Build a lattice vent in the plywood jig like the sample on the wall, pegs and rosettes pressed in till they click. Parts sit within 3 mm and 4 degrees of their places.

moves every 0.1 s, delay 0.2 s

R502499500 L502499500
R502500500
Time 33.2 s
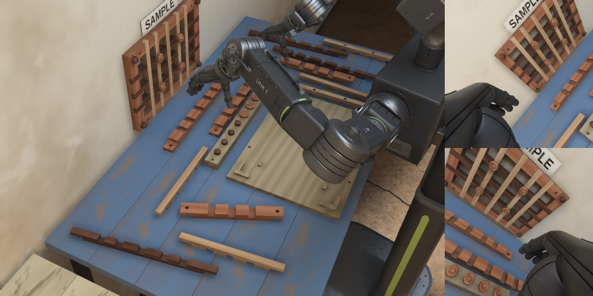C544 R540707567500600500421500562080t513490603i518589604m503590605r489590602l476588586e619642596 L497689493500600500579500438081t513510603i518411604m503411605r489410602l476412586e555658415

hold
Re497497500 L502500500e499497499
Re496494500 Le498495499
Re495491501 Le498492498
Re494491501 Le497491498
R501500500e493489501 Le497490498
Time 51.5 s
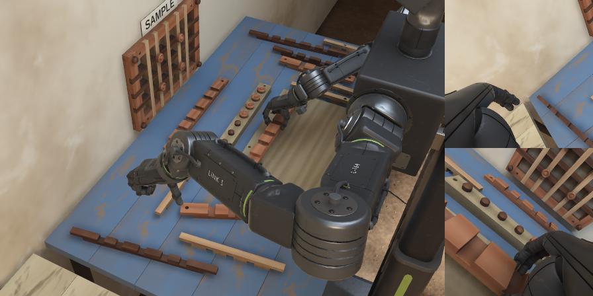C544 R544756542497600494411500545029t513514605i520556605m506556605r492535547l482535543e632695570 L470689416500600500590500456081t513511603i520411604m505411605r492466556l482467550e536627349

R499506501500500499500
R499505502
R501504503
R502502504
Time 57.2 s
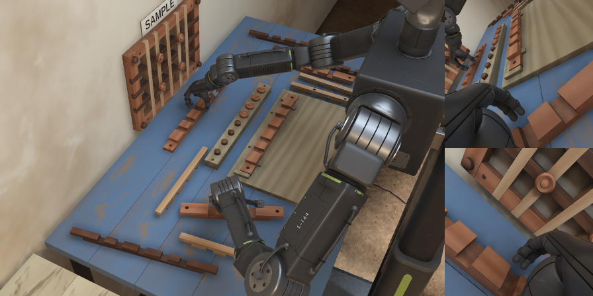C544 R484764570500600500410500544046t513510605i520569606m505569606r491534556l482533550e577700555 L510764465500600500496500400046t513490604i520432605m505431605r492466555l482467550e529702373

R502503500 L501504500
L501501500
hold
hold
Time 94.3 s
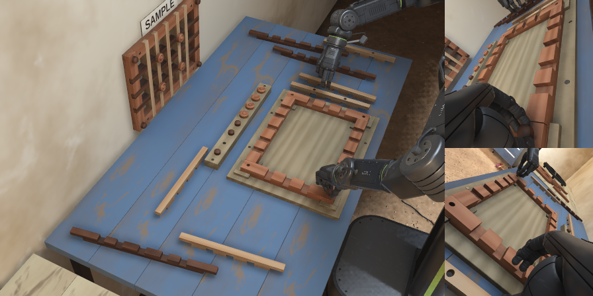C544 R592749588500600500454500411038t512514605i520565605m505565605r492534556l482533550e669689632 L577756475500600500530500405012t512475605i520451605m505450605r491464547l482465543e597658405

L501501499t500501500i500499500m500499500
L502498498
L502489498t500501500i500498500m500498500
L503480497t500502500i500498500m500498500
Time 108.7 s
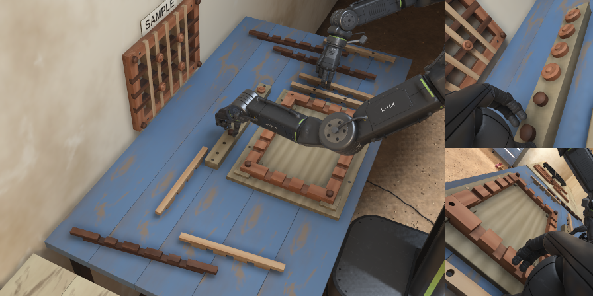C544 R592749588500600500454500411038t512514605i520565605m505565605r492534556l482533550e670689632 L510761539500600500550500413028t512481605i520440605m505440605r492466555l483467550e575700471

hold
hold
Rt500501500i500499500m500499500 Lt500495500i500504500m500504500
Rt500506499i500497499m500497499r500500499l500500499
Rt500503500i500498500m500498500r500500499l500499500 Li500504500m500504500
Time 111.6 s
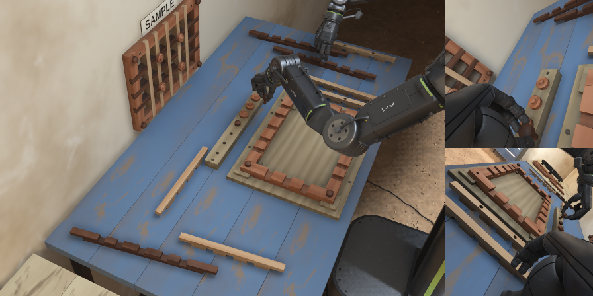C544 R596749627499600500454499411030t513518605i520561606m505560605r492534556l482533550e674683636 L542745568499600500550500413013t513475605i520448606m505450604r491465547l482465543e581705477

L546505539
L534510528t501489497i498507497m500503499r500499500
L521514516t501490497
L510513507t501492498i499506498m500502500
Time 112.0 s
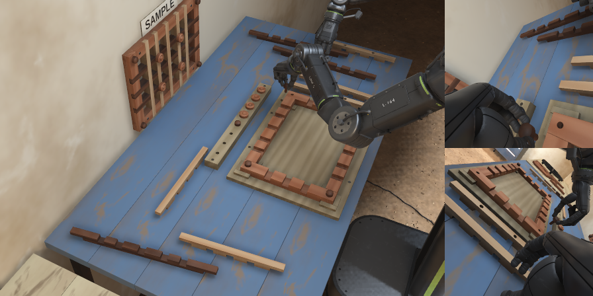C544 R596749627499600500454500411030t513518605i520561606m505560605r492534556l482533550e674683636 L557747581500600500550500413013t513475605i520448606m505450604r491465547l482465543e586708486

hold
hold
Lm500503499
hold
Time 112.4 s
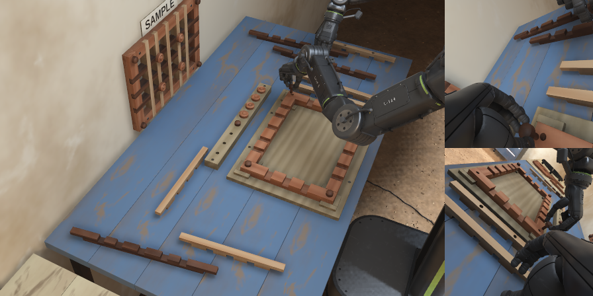C544 R596749627499600500454500411030t513518605i520561606m505560605r492534556l482533550e674683636 L561751584500600500550500413013t513475605i520448606m505450605r492464547l482465543e589710490

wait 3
R500499498 L500500497
hold
hold
R501499498
hold
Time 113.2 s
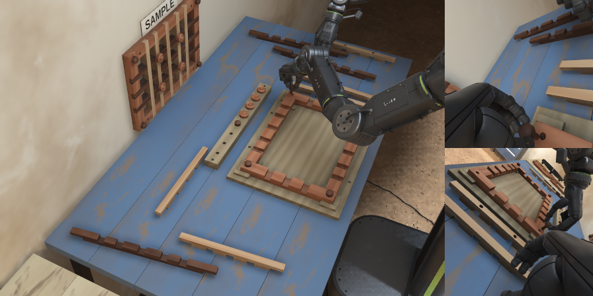C544 R596749627500600500454500411030t513518605i520561606m505560605r492534556l482533550e674683636 L561751584500600500550500413013t513475605i520448606m505450605r492464547l482465543e589710490

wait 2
L502500499
L503501500
L504503501
L504504502
L503504501
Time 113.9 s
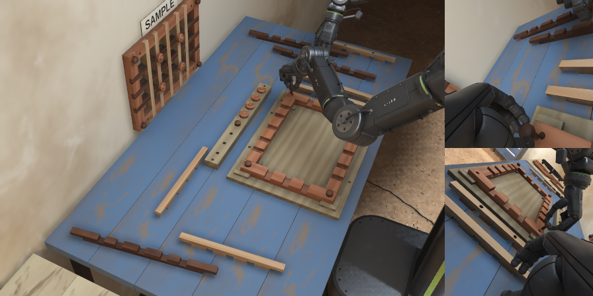C544 R596749627500600500454500411030t513518605i520561606m505560605r492534556l482533550e674683636 L561751584500600500550500413013t513475605i520448606m505450605r492464547l482465543e589710490

L502503500
L501503499
L501503498
L501503498
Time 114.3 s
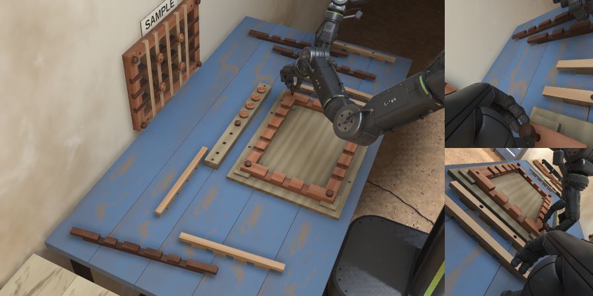C544 R596749627500600500454500411030t513518605i520561606m505560605r492534556l482533550e674683636 L562753585500600500550500413013t513475605i520448606m505450605r492464547l482465543e590710491

L500504499
L500505499
L501506499
L501507498
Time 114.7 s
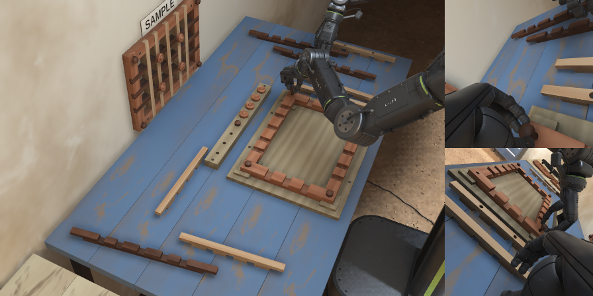C544 R596749627499600500454500411030t513518605i520561606m505560605r492534556l482533550e674683636 L562754585500600500550500413013t513475605i520448606m505450605r492464547l482465543e590711490

L500507498t502490497i498507497m500504498
Lt502489497i498508497
Lt502488497
hold
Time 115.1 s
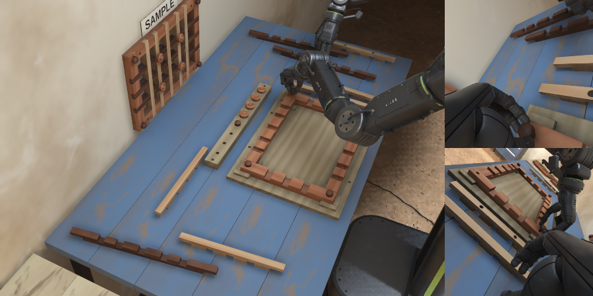C544 R596749627499600500454500411030t513518605i520561606m505560605r492534556l482533550e674683636 L562756585500600500550500413013t513475605i520448605m505450605r492464547l482465543e591711491

hold
R501499507 L501501499t501493498i499504499m500502499
R502499516500500499500 L501502499t500499500i500501500m500501500
R503501528 L501500498t500501500i500499500m500499500
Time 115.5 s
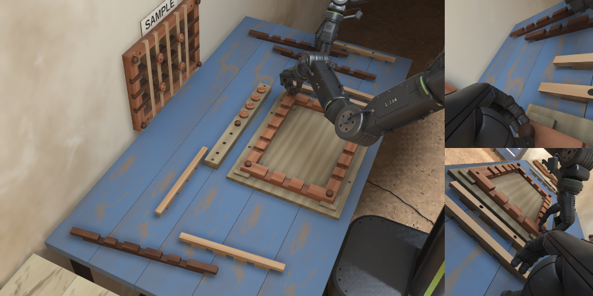C544 R596749627499600500454500411030t513518605i520561606m505560605r492534556l482533550e674683636 L562756585500600500550500413013t513475605i520449605m505451605r492464547l482465543e591711491

R504505534 L501497498t500502500i500498500m500498500
R503514529 L501488497t500502500i500498500m500497500
R503523518 L502480496t500503500i500498500m500497500
R502524507 L506482490t500504500i500495500m500492500r500501502l500500501
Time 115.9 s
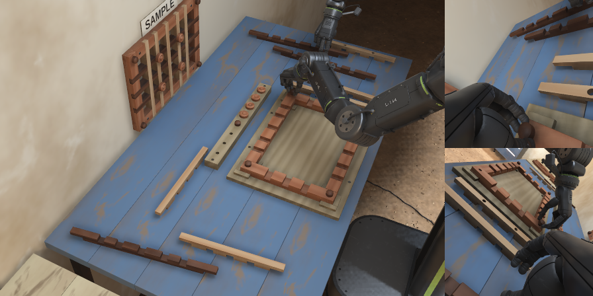C544 R597750636500600499454499411030t513518605i520561606m505560605r492534556l482533550e671684635 L562756585500600500550500413017t513477605i520446605m505449605r492464547l482465543e591711490

R502519501 L511490484i500495500r500501503l500502504e497502485
R501511499 L510502485r500503504l500501503
L506511490r500501505l501502504
L502516496l501501503
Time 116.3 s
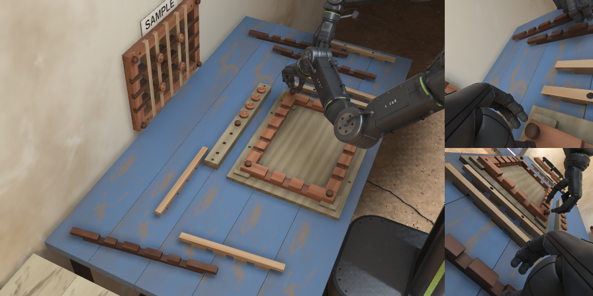C544 R597757640500600499454499411030t513518605i520561606m505560605r492534556l482533550e668687633 L564751581500600500550500413027t512481605i520442605m505441605r492465549l482466545e590711486

L500517498r500499503l501501503
L500516498499500500500r500500502
Li500498501m500499501l500500501
L500505497i500497501r500500501
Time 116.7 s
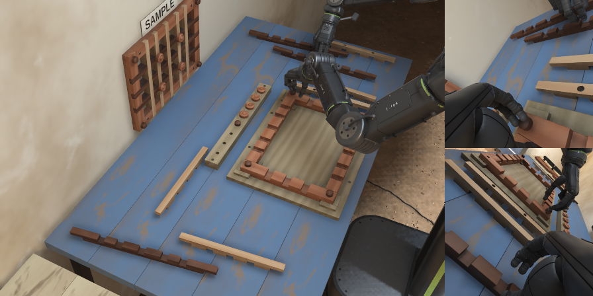C544 R598758640500600500454500411030t513518605i520561606m505560605r492534556l482533550e667687633 L565754581500600501550501413027t512481605i520442605m505441604r492466554l482467549e591712486

L501499497
L501492497
L498485497i500497501m500499501
L486481490
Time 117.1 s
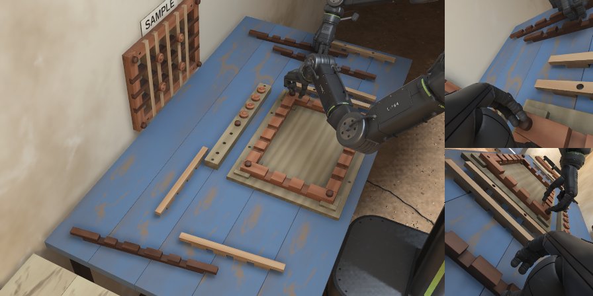C544 R597758640500600500454500411030t513518605i520561606m505560605r492534556l482533550e667688633 L565755580499600501550501413028t512481605i520441605m505440605r492466555l482467550e591712485

L472482481i500501500m500501500
L459488473
L451494468
L447498466
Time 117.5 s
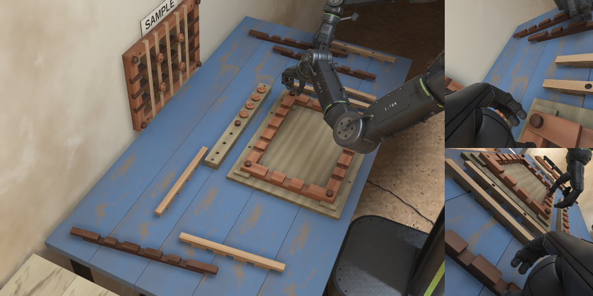C544 R597758640500600500454500411030t513518605i520561606m505560605r492534556l482533550e668687633 L561750578500600500550500413029t512481605i520439606m505440606r492466555l482467550e588711484

L447499465
L447499465
L447498465
L447500466
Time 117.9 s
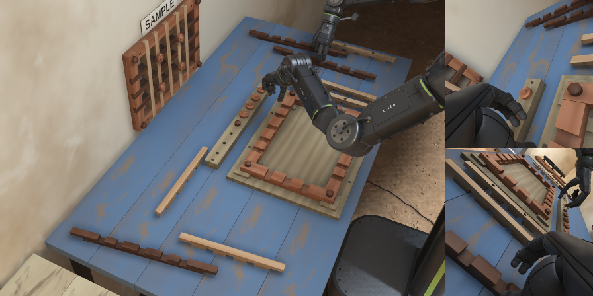C544 R597758640500600500454500411030t513518605i520561606m505560605r492534556l482533550e668687633 L544749567500600500550500413028t512481605i520440606m505441605r492466555l482467550e582707477

L448501467
L454507470
L463512475
L477515484
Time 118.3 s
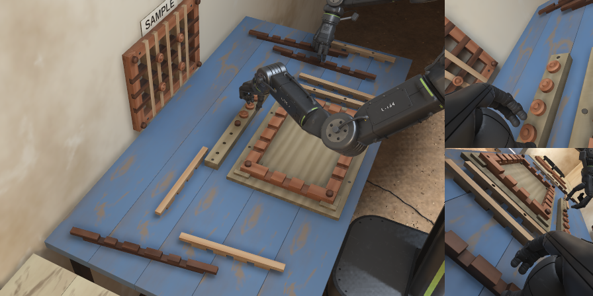C544 R597758640500600500454500411030t513518605i520561606m505560605r492534556l482533550e668687633 L526749556500600500549500413028t512481605i520440606m505441605r492466555l482467550e577701473

L489515491
L497511496
hold
hold
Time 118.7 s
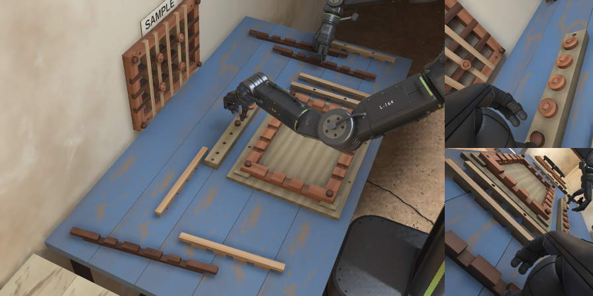C544 R597758640500600500454500411030t513518605i520561606m505560605r492534556l482533550e668687633 L516753550500600500550500413028t512481605i520440606m505441605r492466555l482467550e575699474

hold
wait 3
L502499500
hold
hold
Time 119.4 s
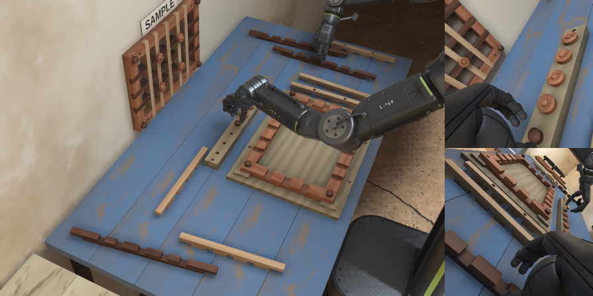C544 R597758640500600500454500411030t513518605i520561606m505560605r492534556l482533550e668687633 L516755550500600500550500413028t512481605i520440606m505441605r492466555l482467550e575700474

hold
R500505499 L501506499
R501511499 L501513500
R501517498 L501517500
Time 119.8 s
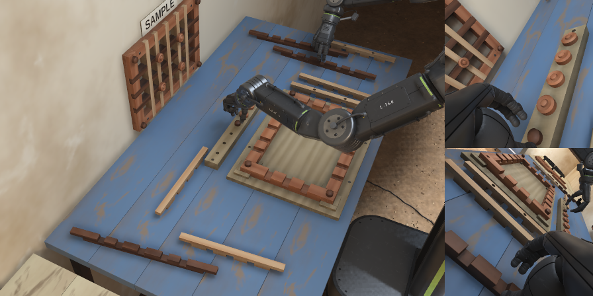C544 R597759640500600500454500411030t513518605i520561606m505560605r492534556l482533550e667688633 L516755550500600500550500413028t512481605i520440606m505441605r492466555l482467550e576700474

R501519499500501501500 L500516500
R501517499 L500510499
R501513499
R501507498501500500500
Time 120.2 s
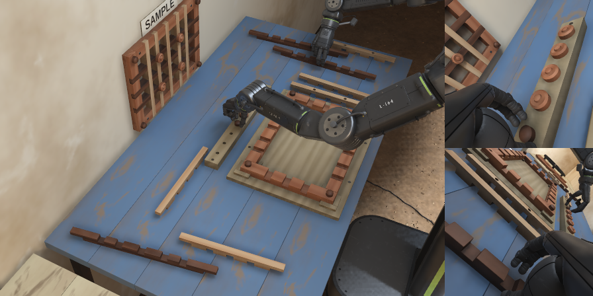C544 R597765640500600499453499412030t513518605i520561606m505560605r492534556l482533550e665690630 L516761550500600500550500413028t512481605i520440606m505441605r492466555l482467550e576701477

hold
hold
hold
hold
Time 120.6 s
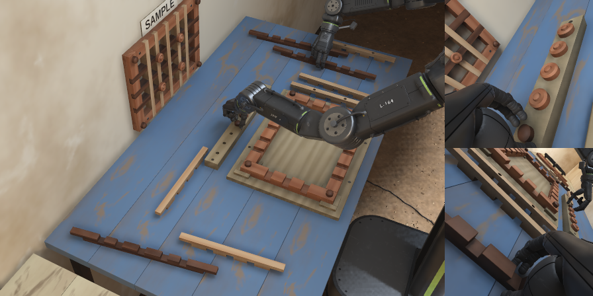C544 R597767639500600500453500412030t513518605i520561606m505560605r492534556l482533550e664691630 L516761550500600500550500413028t512481605i520440606m505441605r492466555l482467550e576701477

Rt500506500i500494500m500496501 Lt500494500i500506500m500505500
hold
Rt500506499i500493499m500495500 Li500506500m500505500
Rt500505500i500493500m500494500 Lt500493500i500506500m500506500
Rt500504500i500494500m500494500 L501501499i500506500m500505500
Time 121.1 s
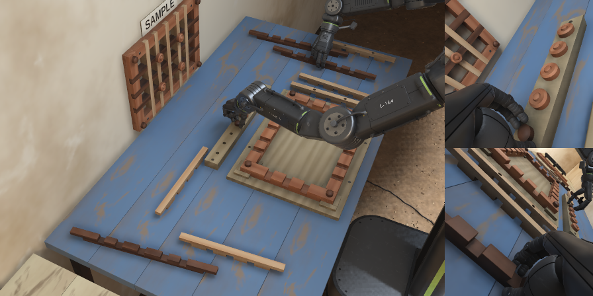C544 R597767639500600500453500412020t513523605i520555606m505556606r492534556l482533550e664691630 L516761550500600500550500413021t512479605i520446606m505445605r492466555l482467550e576701477

Rt500499500i500497500m500495500 Lt500493500i500506500m500506500
Rt500502499i499497499m500499499 Lt501496499i500507500m500501500
Rt500508498i499496499m500498499r500500499l500500499 Lt501491498i500503499m500503499
Rt501514496i499495498m500497498r500500497l501500498 Lt501487496i499504497m500505497r500500498l500500499
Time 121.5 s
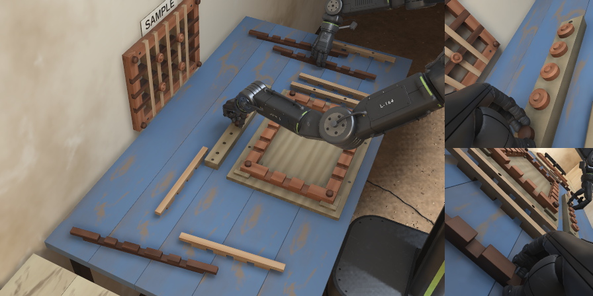C544 R597767639500600500453500412016t513523605i520551606m505552606r492534556l482533550e664691630 L516761550500600500550500413015t512477606i520451607m505449606r492466555l482467550e576701477

Rt501515496i499494498m500495498 Lt502483495i498505497m500506497l501500498
Rt501513496i499493498l501500498 L501499499r500500497
Rm500494498r500500498l501500498 L501494499l501499498
Rr500500498 L501485499t501485496i499507498m499506497r500500498l501500498
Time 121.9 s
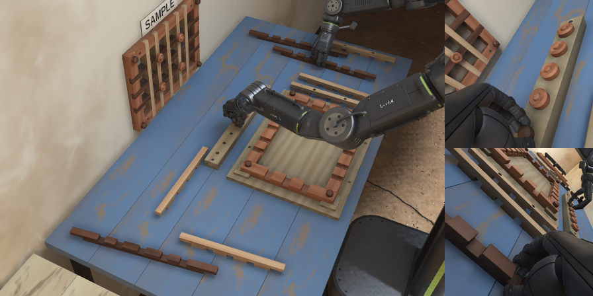C544 R597767639500600500453500412013t513526604i520552606m505552605r492534553l483533548e664691630 L516761550500600500550500413013t512476605i520450606m506450605r492466553l482467548e576701477

Rr500500498l500500498 L501475499
R501496499 L509467499500501500500t501486496i499508497r500500498l500500498
R501492499r500500498l500500498 L523463500500503500500e496496478
R501484499 L543468502500505500500
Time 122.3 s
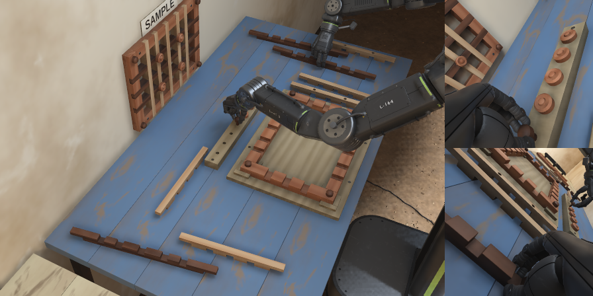C544 R597767639500600500453500412013t513526604i520552606m505552606r492534551l482533546e664691630 L516754550500600500550500413013t513475605i520450606m505449605r492466551l483467546e576700474

R501475499 L562478503500508499500r500500498l500500498
R498464498500501500500r500501498l500501499e510483511 L575488504500509499500
R493453495500504500500e510478514 L582495505500510499500
R479450489501510499500 L583499505500510499500
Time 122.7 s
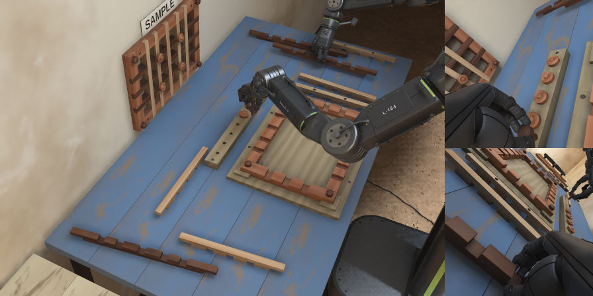C544 R597760639500600500453500412013t513526604i520552606m505552606r492534549l482533544e668688632 L533746552499600500543500410012t513475605i521451605m505450605r492466549l482467544e578702464

R461456481502518498500 L583500505500510499500t500486496r500499499l500499499
R444469473503525498500r499501499l500501499 L584500505500510499500
R433483468503530498500 L583500505500510499500
R432492465503532498500 L584500505500511499500
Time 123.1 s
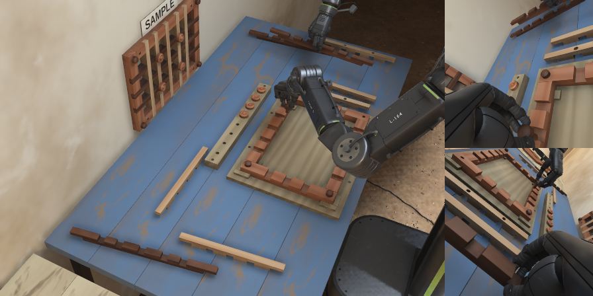C544 R586745635502600502439503421013t513526604i520552606m505552606r492535548l482534544e666683635 L561745553499600500533500406012t512475605i520451605m505449605r492466548l482466543e585707458

R437497463503533497500 L584500505500511499500t501486496r499499499l500499500
R445498459503533497500 L584500505500510499500
R455498456503533497500 L582500505500510499500
R465498452503533497500 L576502505500509499500
